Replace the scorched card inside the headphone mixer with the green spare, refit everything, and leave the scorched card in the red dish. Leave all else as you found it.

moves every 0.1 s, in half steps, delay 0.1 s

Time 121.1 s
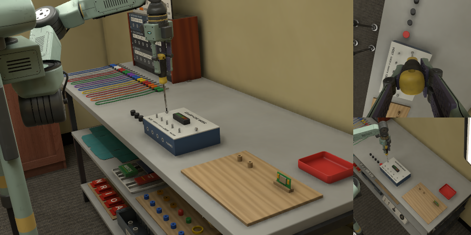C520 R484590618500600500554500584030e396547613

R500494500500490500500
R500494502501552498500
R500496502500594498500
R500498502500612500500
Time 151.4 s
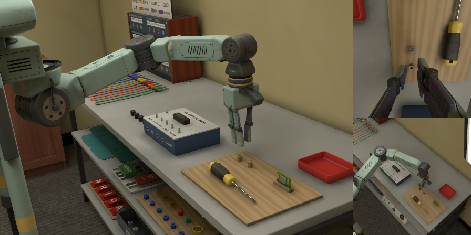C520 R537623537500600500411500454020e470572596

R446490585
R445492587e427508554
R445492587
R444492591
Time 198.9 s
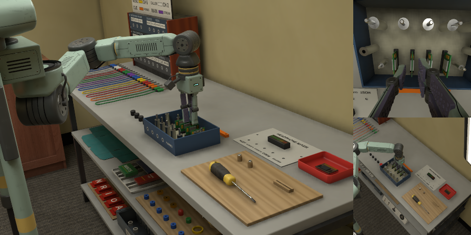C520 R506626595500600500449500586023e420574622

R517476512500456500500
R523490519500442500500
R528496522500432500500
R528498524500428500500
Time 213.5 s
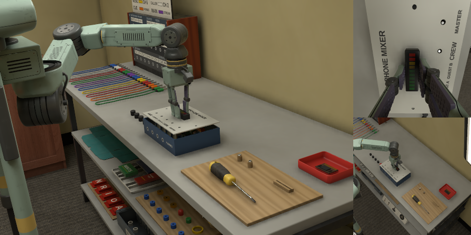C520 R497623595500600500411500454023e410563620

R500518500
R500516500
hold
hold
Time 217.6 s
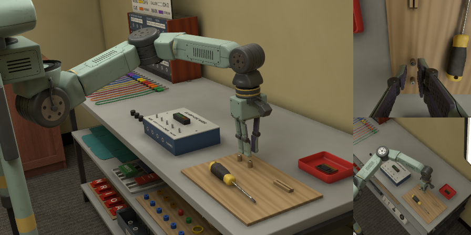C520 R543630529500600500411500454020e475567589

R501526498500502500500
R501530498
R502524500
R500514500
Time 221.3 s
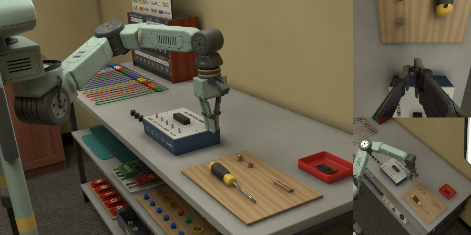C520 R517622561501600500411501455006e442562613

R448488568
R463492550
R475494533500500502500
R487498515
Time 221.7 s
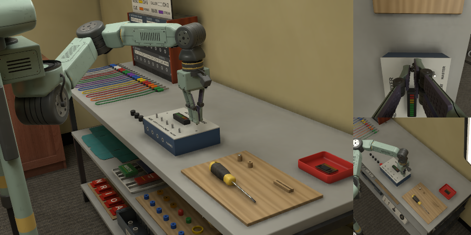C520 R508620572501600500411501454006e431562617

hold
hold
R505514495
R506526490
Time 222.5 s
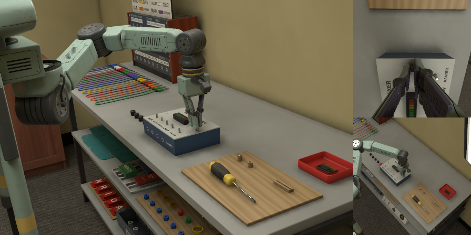C520 R508625572500600500411500455006e431565618

R500510500
hold
hold
R502504500500500500516
hold
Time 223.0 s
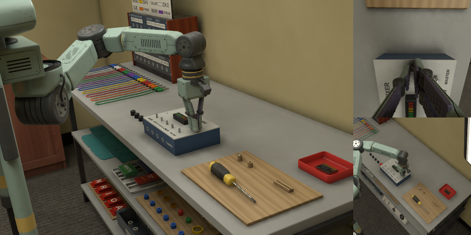C520 R508626572500600500411500454006e431565618

hold
hold
hold
hold
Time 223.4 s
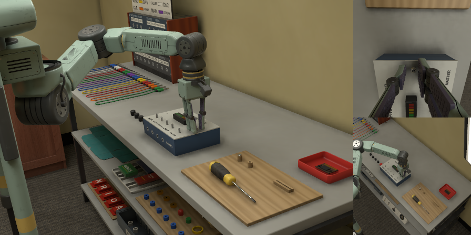C520 R509627572500600500411500454022e431565618

hold
hold
R501482498
R506466492
R526464471
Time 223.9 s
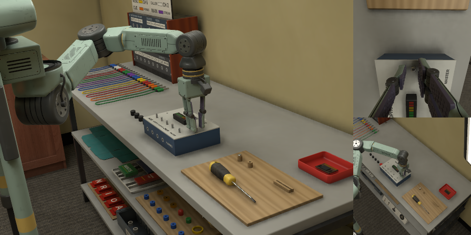C520 R509624571500600500411500454022e431565617

R545476448500500500497
R560496430
R564512425
R566518425
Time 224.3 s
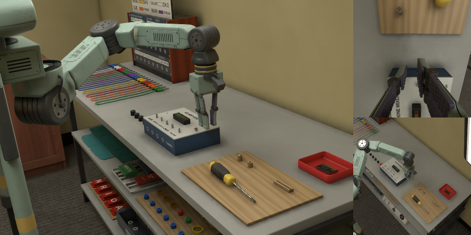C520 R521621557499600500411500455019e448562610

R566518425
R563520428
R558522433
R539526456
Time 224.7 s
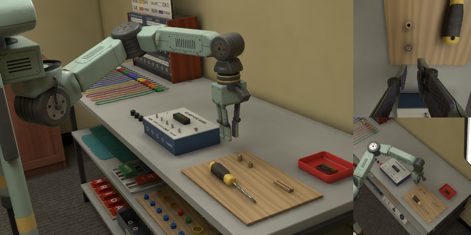C520 R535626542499600500411499455019e465564598

R520528479
R505518497
R500508500
hold
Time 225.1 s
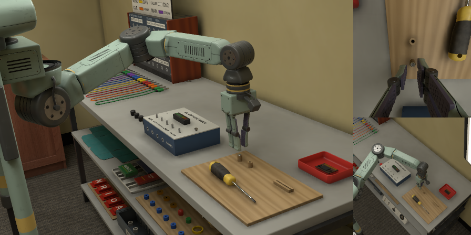C520 R537630539500600500411500455019e468566597

hold
R500512502
R500524500
R500528500
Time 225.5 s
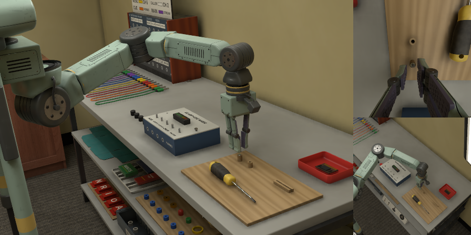C520 R537631539500600500411500454019e468567597

R500524500
R498516500
R500508500
hold
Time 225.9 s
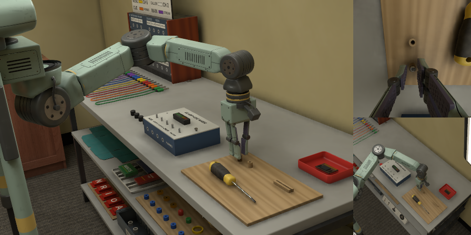C520 R537636539500600500411500454019e468569597

R500500500
R500500500500500500481
R500500500
hold
hold
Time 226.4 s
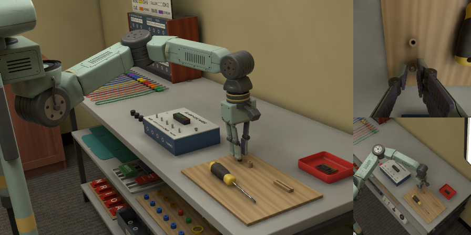C520 R537636539500600500411500454011e468569597

hold
hold
hold
hold
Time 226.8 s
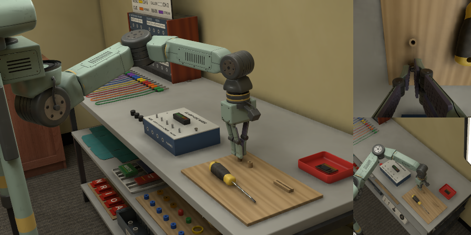C520 R537636539500600500411500454007e468569597

hold
hold
R500492500
R500484500
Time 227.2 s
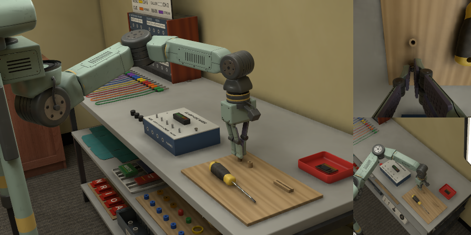C520 R537636539500600500411500455006e468569597

R500478500
R500476500
R500484500
hold
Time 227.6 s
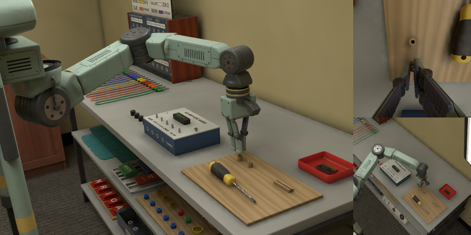C520 R537631539500600500411500455006e468567597

R500500500
hold
R500498500
R499482502
R496466507
R482456529
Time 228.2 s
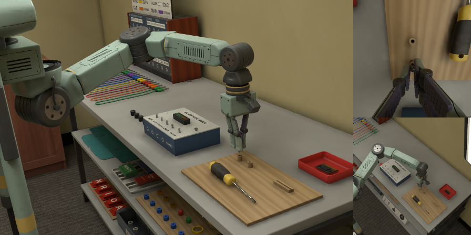C520 R537628540500600500411500455006e467565597

R465456553
R452466573
R446480583
R445488587
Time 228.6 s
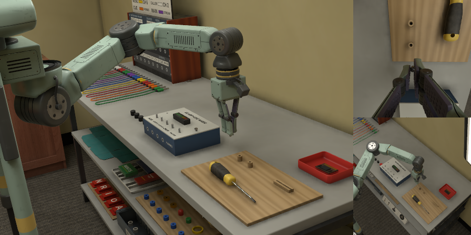C520 R530621550500600500411500454006e457562603

R443488588
R443488588
R445488587
R445488587
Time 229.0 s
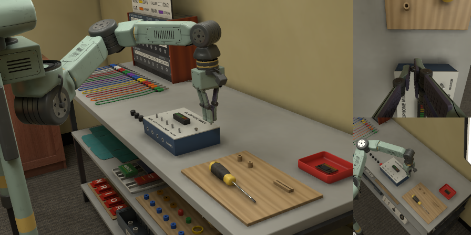C520 R516618571500600500411500455006e435561615

R444488585
R443488588
R445488587
R444488585
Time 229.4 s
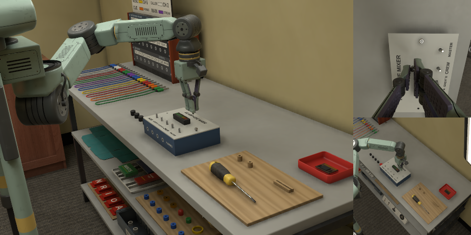C520 R504615590500600500411500455006e417563620

R444488585
R445486587
R446490585
R453508577
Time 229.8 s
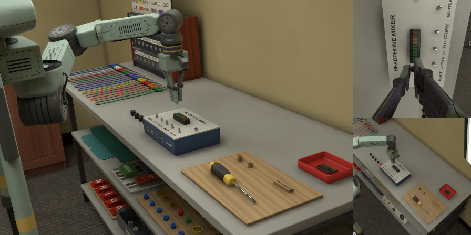C520 R493612606500600500411500455006e405564621

R459526563
R476534537
R489534515
R499520502
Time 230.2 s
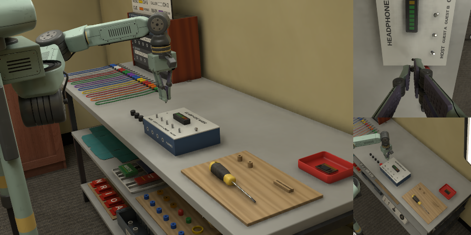C520 R484617619500600500411500454006e395568621

R500508500
hold
hold
R503514495
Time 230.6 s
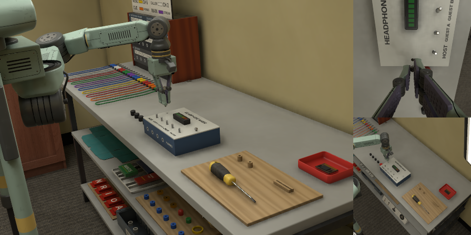C520 R484619620500600500411500454006e394569621

R506528490
R504528491
R501518496
R500516498
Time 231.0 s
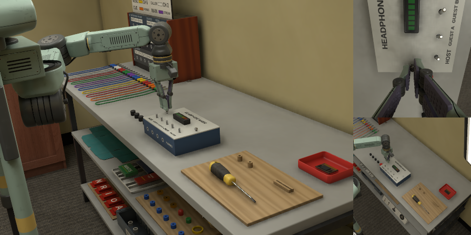C520 R485624618500600500411500454006e395571622

R500516500
R502510500
R500504500
hold
hold
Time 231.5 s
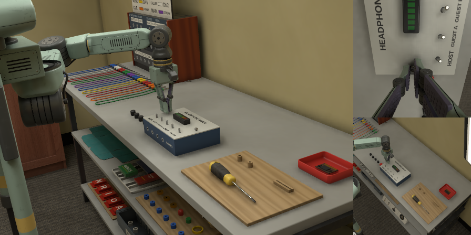C520 R485626618500600500411500454006e395572622

R502504500500500500516
hold
hold
hold
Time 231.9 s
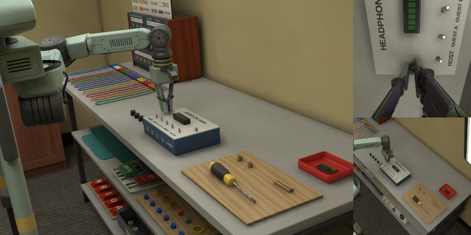C520 R485626618500600500411500454017e395572622

hold
hold
hold
hold
R500482498
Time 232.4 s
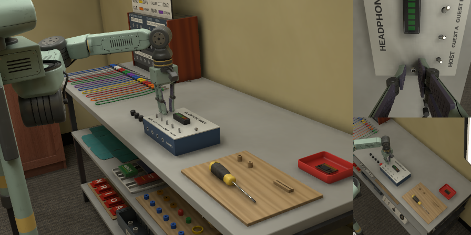C520 R485627618500600500411500454022e395572622

R502466491
R511460467
R522466437500502500530
R530478417500502500500
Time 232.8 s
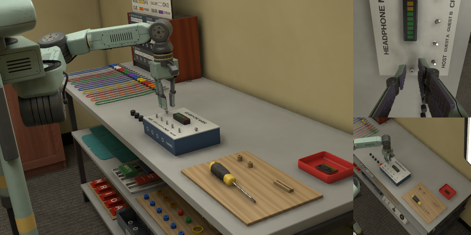C520 R487619611500600500411500455022e398568621

R532494408
R533502404
R533504404
R534504401
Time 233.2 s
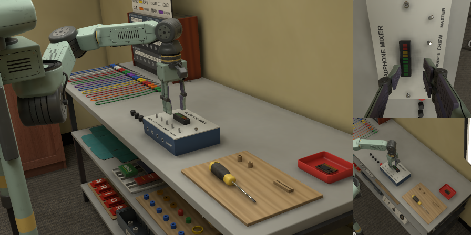C520 R494618593500600501411500455046e406565621

R533502404
R532502402
R534502401
R534502401
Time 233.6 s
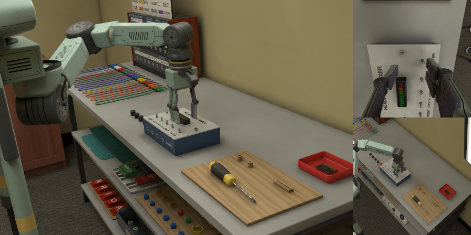C520 R502619569500600501411500455052e426561617

R533502404
R532502402
R534502401
R535502403
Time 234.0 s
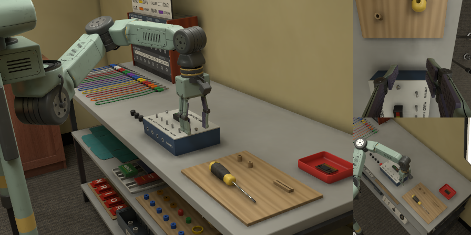C520 R508619551500600501411500455052e440559612

R533502404e586516455
R533502404e587530453
R533504404e582522446
R531512413
